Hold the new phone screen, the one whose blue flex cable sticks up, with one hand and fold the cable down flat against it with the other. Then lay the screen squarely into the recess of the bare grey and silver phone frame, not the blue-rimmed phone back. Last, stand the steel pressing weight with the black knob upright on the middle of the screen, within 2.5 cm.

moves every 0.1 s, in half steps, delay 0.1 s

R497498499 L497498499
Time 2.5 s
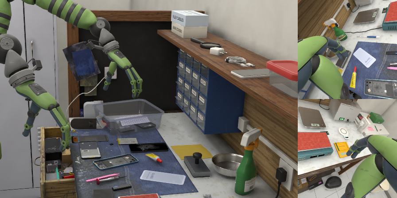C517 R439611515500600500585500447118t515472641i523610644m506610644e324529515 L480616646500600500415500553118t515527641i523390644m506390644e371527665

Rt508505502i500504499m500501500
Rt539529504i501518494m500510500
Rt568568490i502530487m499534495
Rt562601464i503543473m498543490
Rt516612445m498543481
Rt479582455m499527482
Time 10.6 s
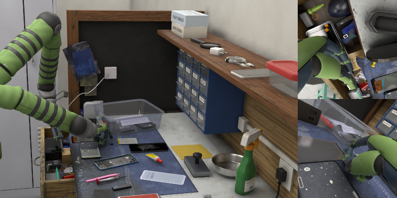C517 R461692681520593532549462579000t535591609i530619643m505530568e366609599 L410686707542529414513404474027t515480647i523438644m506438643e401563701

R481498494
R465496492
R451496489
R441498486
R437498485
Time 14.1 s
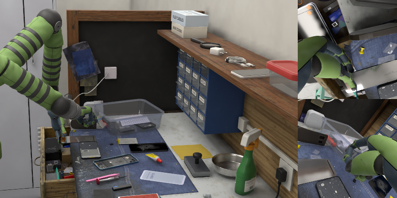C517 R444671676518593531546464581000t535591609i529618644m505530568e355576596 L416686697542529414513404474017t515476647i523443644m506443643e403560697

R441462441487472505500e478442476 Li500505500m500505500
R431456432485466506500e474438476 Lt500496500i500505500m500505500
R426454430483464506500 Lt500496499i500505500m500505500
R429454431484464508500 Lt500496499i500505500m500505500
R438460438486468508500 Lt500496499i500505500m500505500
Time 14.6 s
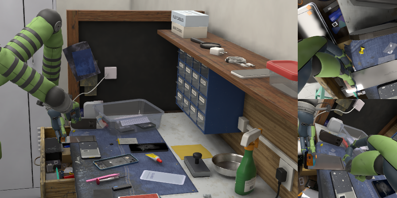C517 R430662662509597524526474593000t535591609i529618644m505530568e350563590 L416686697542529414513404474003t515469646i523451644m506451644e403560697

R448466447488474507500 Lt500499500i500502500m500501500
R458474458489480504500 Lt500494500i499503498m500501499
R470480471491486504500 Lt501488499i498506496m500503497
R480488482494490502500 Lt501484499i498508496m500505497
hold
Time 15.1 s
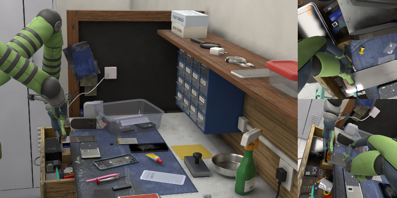C517 R421657653503598518513482598000t535591609i529618644m505530568e346556587 L416686697542529414513404474000t515466646i523452644m507451643e403560697

R494496496 Li498510496m499506498
hold
Lm499506497
hold
L497496499
L497482499
L499464498
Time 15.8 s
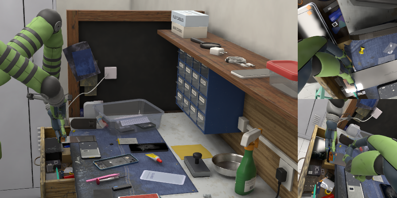C517 R421657653502598517512482598000t535591609i529618644m505530568e346556587 L416686697542529414513404474000t515466646i523452644m506452644e403559696

L501438497502502499500
L505416496502506499500
L514408492503516497500
L526414490505528496500
L536440487509538495500
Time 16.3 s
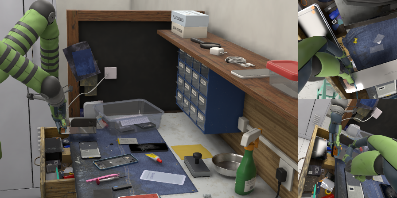C517 R421657653502598517512482598000t535591609i529618644m505530568e346556587 L418672696538530413511405472000t515466646i523452644m506452644e395547688

L540464487511542494500
L541482484510544492500
L541490484510544492500
L540494483508544493500
L540494481510542492500
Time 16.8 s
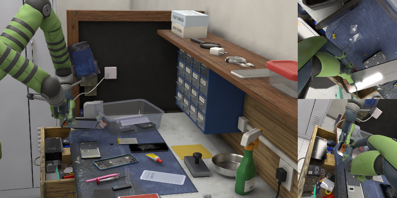C517 R421657653502598517512482598000t535591609i529618644m505530568e346556587 L425666693511536407496407463000t515466646i523452644m506452644e396544683

L540494481510542492500
L540494481510542492500
L540494481511542494500
L541494478511544494500
L541492478511544494500
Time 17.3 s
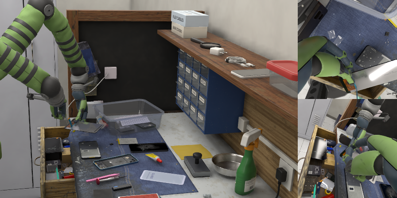C517 R421657653502598518512482598000t535591609i529618644m505530568e346556587 L432665690483543411479410461000t515466646i523452644m506452644e400545680

L539492479510544492500
L539492479510542492500
L539494479510542492500
L539494479511542494500
L538494477511542494500
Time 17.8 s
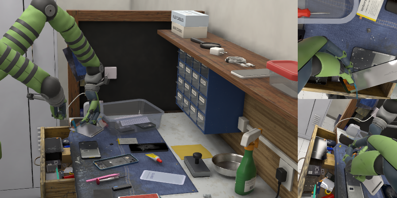C517 R421657653502598518512482598000t535591609i529618644m505530568e346556587 L440665686459551424462415464000t515466646i523452644m506452644e404545676

L538492475511544494500
L536492476510542492500
L533494479508540493500
L531494480509536495500
L525494482507532495500
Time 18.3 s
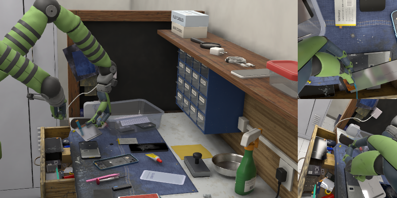C517 R421657653502598518512482598000t535591609i529618644m505530568e346556587 L447664682440558444448419472000t515466646i523452644m506452644e407546672

L520494484507526495500
L513496489505520496500
L510496492503514497500
hold
hold
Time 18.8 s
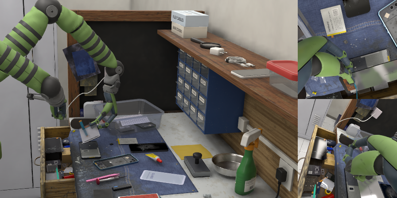C517 R421657653502598518512482598000t535591609i529618644m505530568e346556587 L451664680434562458442422478000t515466646i523452644m506452644e409546669

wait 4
L496498500
hold
hold
hold
R505504507
R515508516
R525516527
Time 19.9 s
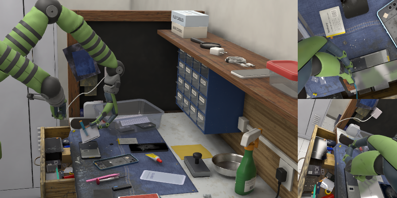C517 R422657653502598518512482598000t535591609i529618644m505530568e347557588 L451664680434562458441422478000t515466646i523452644m506452644e409546669

R535522536
R544526543
R552528547500500500500
R558516529
R560504505
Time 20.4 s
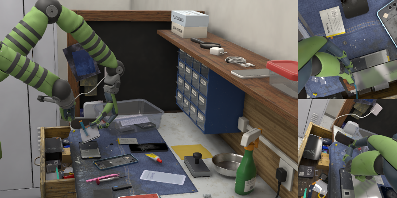C517 R431662662502599517512483598000t535591609i529618644m505530568e354570593 L451664680434562458441422478000t515466646i523452644m506452644e409546669

R549496471
R534496444
R524506433
R521514436
R520524452
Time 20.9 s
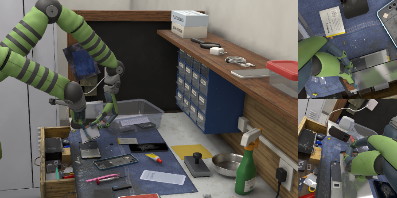C517 R440663654502598517512483598000t535591609i529618644m505530568e360573588 L451664680434562458441422478000t515466646i523452644m506452644e409546669

R517528466
R512526481
R507518489
R502510495
hold
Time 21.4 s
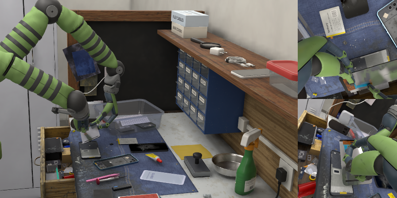C517 R444669648502598517512483598000t535591609i529618644m505530568e363576586 L451664680434562458441422478000t515466646i523452644m506452644e409546669

hold
hold
R496502500 L496502500501500497500
R494508500i500501499 L495508498502502495500
R491520504 L492516497502502489500
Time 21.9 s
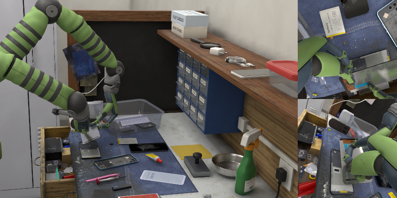C517 R444669648502598517512483598000t535591609i529619644m505530568e363576586 L451665680434563458440423478000t515466646i523452644m506452644e408545669

R489528506 L492522497503502484500
R488538507 L490528495502502482500
R488542509i500500501 L490532495503502480500
R492540507 L490530497502502482500
R494534507 L490524497503500484500
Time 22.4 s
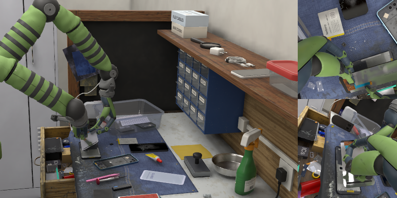C517 R442678650502598517512483598000t535591609i529620644m505530568e364580587 L450672680442571461431431478000t515466646i523452644m506452644e406544671

R497526503499500498500i500499500 L495520498
R496524500 L497520497
R497520499 L497518499
R497516499 L496512500
R497510499 L494506500
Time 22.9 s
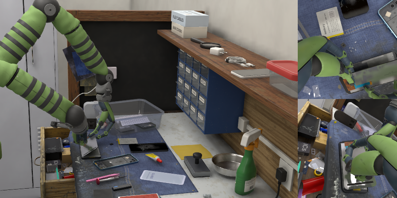C517 R442683650502599517512483598000t535591609i529619644m505530568e366583587 L450676679445574461428434477000t515466646i523452644m506452644e406545671

R496506500 L493502498
R496506500 L493500498
hold
R497504499
hold
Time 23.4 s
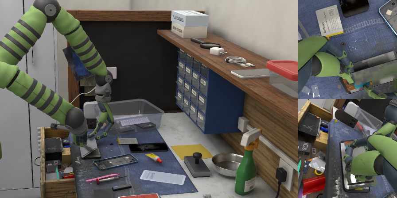C517 R442684650502598518511482598000t535591609i530619643m505530568e366583587 L449677679445574461428434477000t515466646i523452644m506452644e406545671

hold
R497504499 L495492498502500499500t501493499i499505498m500502499
R497506499 L494488496503498497500t500501500i500501500m500501500
R499506498496502501500 L496488495510494492500i500499500m500499500
R500508500i498498501 L498490494515490488500t500501501i500498500m500499500
L502496493520488486500t500502500i500498499m500498499
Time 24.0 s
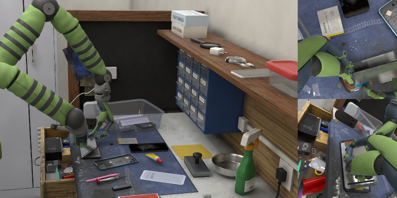C517 R442684650502598518511482598000t535591609i531621643m505530568e366584587 L449676679448577462427437473002t514468646i524451644m506450644e404542670

R499510498i497496501 L502502493524486484500t500503500i500498499m500498499
R501510497 L505508492525484482500t500509500i500491499m500492499
Ri498495502 L506514493525484482500t500509500i500488499m500490499
R501508497i498494502 L506516493523484483500i500489500m500491499
R502504499 L506514493521486483500i499497500m500495499
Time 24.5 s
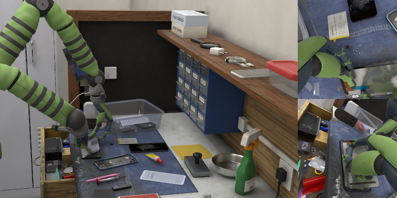C517 R442686650502598517512482598000t535591609i529620643m505530568e367585587 L451679679461588472424452455022t514477646i524439643m506439643e402539664

R499504498i500496502 L509506495517490487500i499502501
R497506497i500496502 L509500496510494492500
R492506497 L509498501505498496500i500502500m500501500
R488504496 L507498502m500502501
R485504495 L505498502m500503501
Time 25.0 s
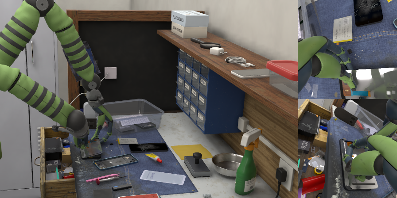C517 R442686650502598518512482598000t535591609i528620644m505530568e367585587 L454680678469592478424462447025t514478647i523440644m506435643e404538658

R483502496i501495502 L504498500m500503500
Lm500503500
hold
Ri501496501
hold
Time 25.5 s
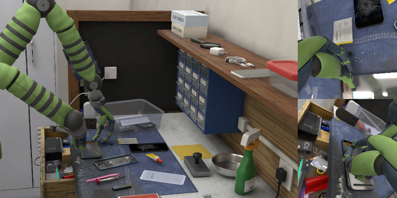C517 R441686650502598517513482598000t535591609i529618644m505530568e366583587 L455681679469592478424462447023t514478647i523440644m506440644e404539658

hold
R495496498i500497501
R499490498i500498501
R514490503
R529492508i500499500
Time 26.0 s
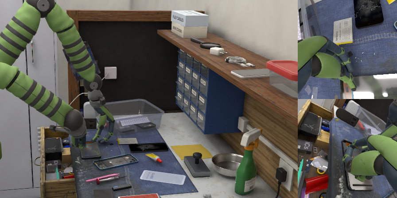C517 R441685650502599517512483598000t535591609i530617645m505530568e366583587 L455681679469593478424462447023t514478647i523440644m506440644e404539658

R526500507i500502499
R515504505
R503508501i500502499
R500508500i499502500
Ri499501500
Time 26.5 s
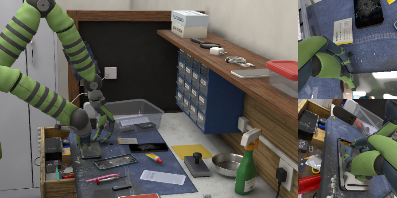C517 R445686651502599517512483598000t535591609i530619643m505530568e368588588 L455680679469593478424462447023t514478647i523440644m506439644e404538658

hold
R497504499
Ri498498501 Lm500501499
hold
Ri498497501
R496502500i498496501
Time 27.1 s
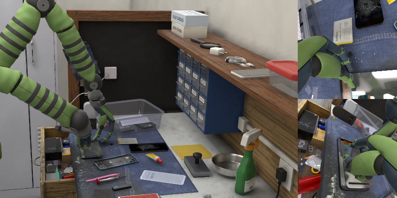C517 R445686651502598518512482598000t535591609i530621643m505530568e368588587 L455681679469593478424462447023t514478647i523440644m506439644e404539658

R495502498
R493502498i498496501
R490502497 Lm500502499
R490502497i499495502 Lm500502500
R490502497
R492502497i500495502
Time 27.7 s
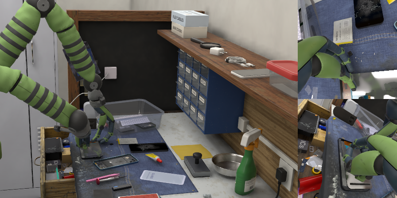C517 R444686651502598517512482598000t535591609i528620643m505530568e368587587 L455681679469593478424462447022t514478647i523440644m506440643e404539658

Ri500495502 Lm500499500
hold
Ri501495502
hold
Ri501495502
hold
R495504498i500495502
R490504497
R488504496
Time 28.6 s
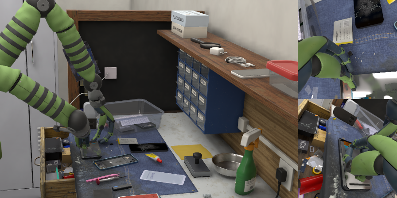C517 R444686651502598518512482598000t535591609i530619644m505530568e367586587 L455681679469593478424462447023t514478647i523440644m506440643e404539658

R486504497
R486504497
R486504497
hold
hold
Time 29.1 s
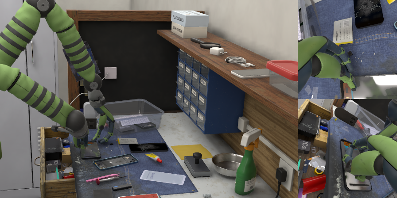C517 R442686650502598518513482598000t535591609i529619644m505530568e367584587 L455681679469593478424462447023t514478647i523440644m506440643e404539658

hold
R493494498 L501480497t500504500i500497500m500497500
R493486498 L507460495t500509500i500492500m500492500
R495476498 L516434492501502497500t501514499i500487500m500487500
R495470498i501498501 L528418483500506496500t501513499i500487500m500487500
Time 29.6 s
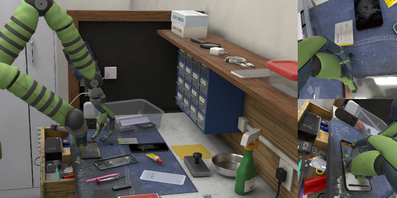C517 R441685650502599517513483598000t535591609i529615645m505530568e366583587 L456675678469593478424462447039t515486646i523432644m506431644e401536658

R495462493i500502499 L546414474499516492500t500509499m500492500
R493456488500502500500i500504498 L562422466498528488500
R493452481500504500500 L569444463498536484500
R491454476500506500500 L569468463497538482500
R488454468500508500500 L568484464497540480500
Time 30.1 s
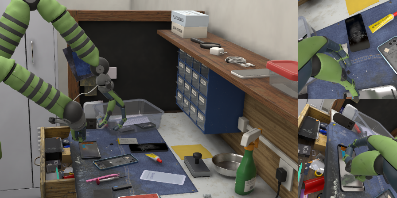C517 R441676647502599516514483598000t535591609i530618643m505530568e363576586 L469662672474595483412469464055t515494646i523423644m506424644e394533660

R484456459500510500500 L568490464496540478500
R482458451500510500500e475446484 L566492464496540478500
R480460448500512500500 L566492464496540478500
R481466445500512500500 L566492466497540480500
R481470443500512500500 L566492466496540478500
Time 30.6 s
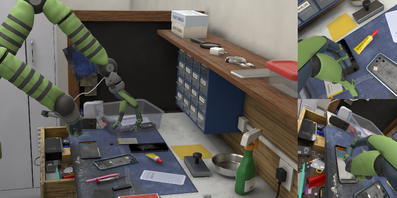C517 R437668637504599517522483596000t535591609i530619643m505530568e358564582 L485661665484598487402483493056t515494646i523423644m506424644e399537665

R480474441500512500500 L566492466496540478500
R479474439500514500500 L566494466496540478500
R479476439500514500500 L566492466496540478500
R479476439498514501500 L566494466496540478500
R479476439498514501500 L566492466496540478500
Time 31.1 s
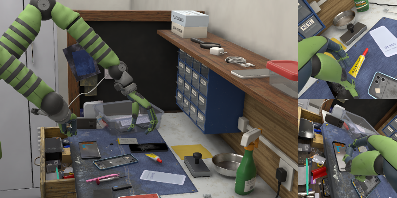C517 R434662624506598516532483593000t535591609i530619643m505530568e353554575 L501660657495599488403498523056t515494646i523423644m506424644e405544674

R477476440498514501500 L566494466497540480500
R479476439500514500500 L566494466497540480500
R479476439500512500500e474468476 L566494466496540478500
R480476441500512500500 L567494468496540478500
R479478446500512500500 L567494468496540478500
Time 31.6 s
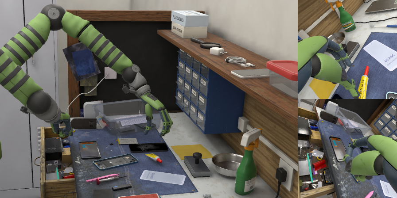C517 R430658611507599515541483590000t535591609i530619643m505530568e347546569 L516659650506599485415513551056t515494646i523423644m506424644e413556682

R481478450500512500500 L568494466497540480500
R482480451500510500500 L574498463497538480500
R485482454498510501500 L587506458497536480500
R487484460498508501500 L600514454497530482500
R487486466500508500500 L602520453499522487500
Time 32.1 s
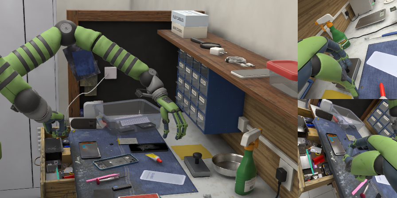C517 R427654601508599515548483586000t535591609i530619643m505530568e343540563 L535660642515597480435525572056t515494646i523423644m506424644e426574683

R486488469500506500500 L596522453499514492500
R488488475500506500500 L579522459
R490492480 L563520468
R492492486500504500500 L545514477
R495494487 L530510484
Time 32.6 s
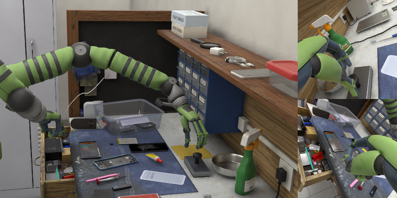C517 R425652596509599515551483584000t535591609i530619643m505530568e340538560 L552665634517596478441527576056t515494646i523423644m506424644e439591672

L515504490
R496496495
hold
hold
hold
hold
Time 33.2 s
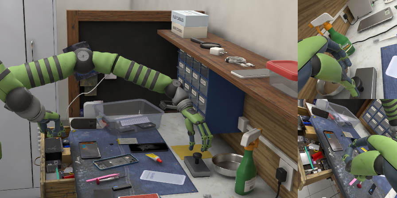C517 R425651595509599514552483584000t535591609i530619643m505530568e339537559 L554665633517596479441527576056t515494646i523423644m506424644e441594670

hold
L498496501
L498494501
R497500499
L498496501
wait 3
L496502500
L496510500
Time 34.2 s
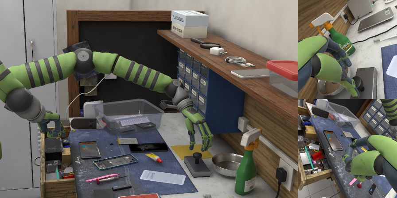C517 R425652595509599514552483584000t535591609i530619643m505530568e340537559 L555665633517596479441527576056t515494646i523423644m506424644e441594670

L497520499
L497528499
L497532499
L496534500
L497528499
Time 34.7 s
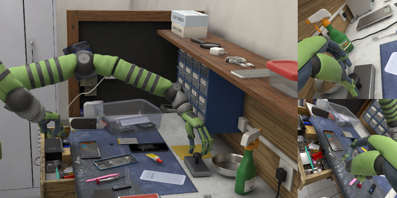C517 R425652595509599514552483584000t535591609i530619643m505530568e340537559 L555671633517596479441527576056t515494646i523423644m506424644e442597670

L497524497
L497516497
L497510499
hold
hold
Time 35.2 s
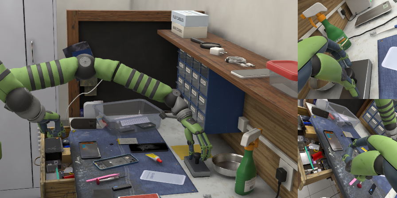C517 R425651595509599514552483584000t535591609i530619643m505530568e340537559 L555676633517596479440527576056t515494646i523423644m506424644e442600671

hold
hold
Lt500501500
L497498497
Lt500501500
Lt500501500
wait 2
Lt500496500i500505500m500505500
hold
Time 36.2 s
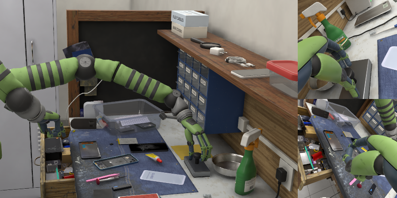C517 R425652595509599514552483584000t535591609i530619643m505530568e340537559 L555676632517596479441527576055t515495646i523425644m506425644e442600670

Lt500495500m500505500
Lt500501500i500504500m500505500
Li500504500m500505500
Li500504500m500505500
Li500504500m500505500
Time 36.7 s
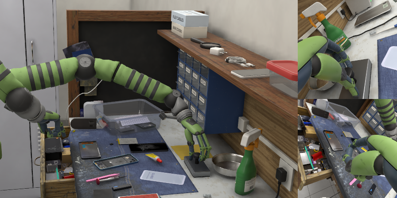C517 R425652595509599514552483584000t535591609i530619643m505530568e340537559 L555676632517596479440527576045t515493646i523432644m506433644e442600670

Li500504500m500505500
Li500504500m500505500
Li500504500m501500500
Li500504500m500499500
Li500504500
Lt500495501i500502499m500503499
Lt501483502i499508497m500507498
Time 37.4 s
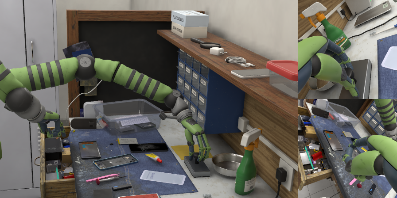C517 R425652595509599514552483584000t535591609i530619643m505530568e340537559 L555676632517596479440527576040t515493646i523439644m506436644e442600670

Lt501472502i498514494m500510496
Lt501471501i498517493m499510496
Lt501472500i497519493m499512496
hold
R497498499 Lm500512495
Lt502474500
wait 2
L500476500
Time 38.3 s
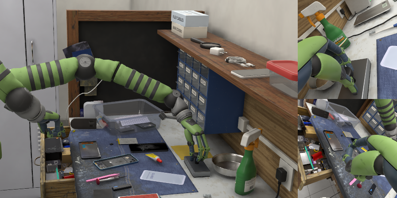C517 R425651595509599514552483584000t535591609i530619643m505530568e340537559 L554676633516596479440526576030t514485648i523441643m506440644e442600670

L498456501
L494426500
L482396505
L449382513
L419396524
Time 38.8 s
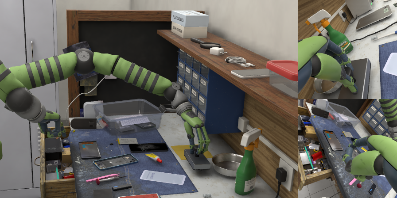C517 R425651595509599514552483584000t535591609i530619643m505530568e339537559 L552664633517596479440527576029t514484648i523440644m506439644e439590673

L392426532
L379456535
L372474536498498501500
L370482536
L369484537
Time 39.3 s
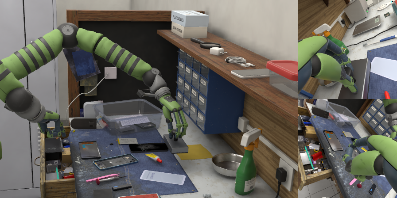C517 R425651595509599514552483584000t535591609i530619643m505530568e339537559 L527656641518596479440528575029t514484648i523441644m506439644e420568687

L369488537500500500500
L369488537
L370488536500500500500
L371488538
L371488538
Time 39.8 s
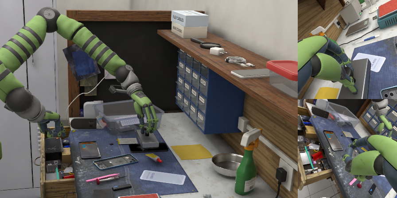C517 R425651595509599514552483584000t535591609i530619643m505530568e340537559 L500655649518596479439528574029t514484648i523441644m506439644e399556695

L369488539499498503500
L369488537
L369488537e422442474
L370492536e442438447
L372504536e464442432
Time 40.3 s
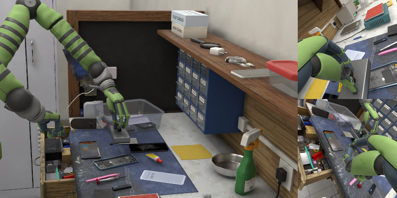C517 R425651595509599514552483584000t535591609i530619643m505530568e340537559 L472655657517596479438527574029t514484648i523441644m506439644e381543692

L378518533e483454434
L392532532499498498500e497476458
L408540528e500498489
L431546522e503518520
L452546514e505530536
